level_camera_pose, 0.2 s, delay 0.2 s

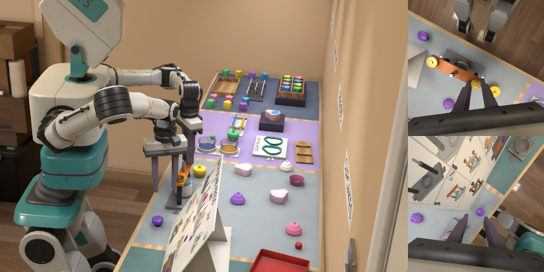R -91 901 1583, 0 100 0, -96 0 -28, 46. L -24 927 1834, 0 100 0, -43 0 90, 27. Base. Camera 1049, 1 42 91, 100 -4 0
R477725646500600500404500472046 L494732708500600500457500590027 B500500500

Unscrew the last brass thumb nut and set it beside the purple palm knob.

L494731709500600500402500520000
